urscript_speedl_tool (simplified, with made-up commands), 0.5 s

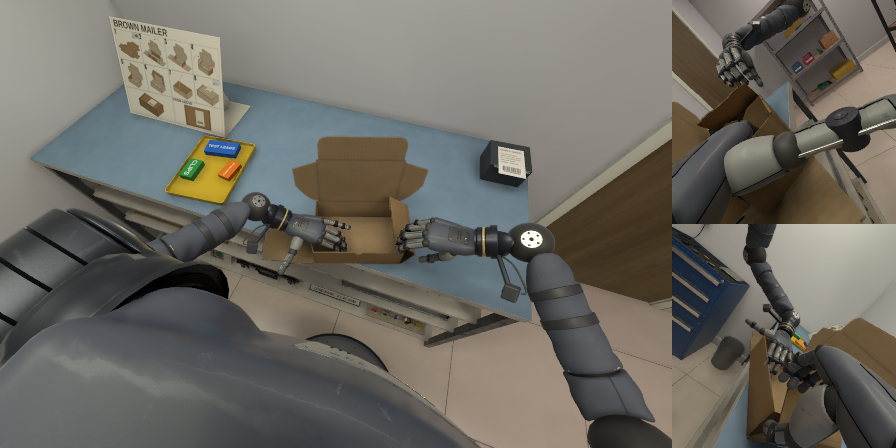R 179 561 245, -42 90 12, -87 -44 24, 47, tips 15 15 124, 21 78 125, 4 77 125, -12 79 121, -27 81 109. L -33 674 304, 41 91 -10, -88 42 24, 85, tips 122 -2 32, 15 -99 125, 3 -104 126, -12 -99 122, -40 -123 85. Base. Head 26 60. Camera 1465, 0 87 50, 100 0 0

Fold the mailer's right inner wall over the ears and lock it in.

right: speedl(in_tool([-0.051, -0.139, -0.043, -0.52, -0.10, 0.13]), a=5)
right: rq_move(127)
right: set_thumb([0.000, 0.000, 0.000])
right: set_index([0.000, 0.000, 0.000])
right: set_middle([-0.002, 0.001, 0.001])
right: set_ring([0.000, 0.000, 0.000])
right: set_little([0.000, 0.000, 0.000])
left: speedl(in_tool([0.000, 0.000, 0.000, 0.00, 0.00, 0.00]), a=5)
left: rq_move(69)
left: set_thumb([0.000, 0.000, 0.000])
left: set_index([0.000, 0.000, 0.000])
left: set_middle([0.000, 0.000, 0.000])
left: set_ring([0.000, 0.000, 0.000])
left: set_little([0.000, 0.000, 0.000])
set_base([0.000, 0.000, 0.000])
set_head([0.00, 0.00])
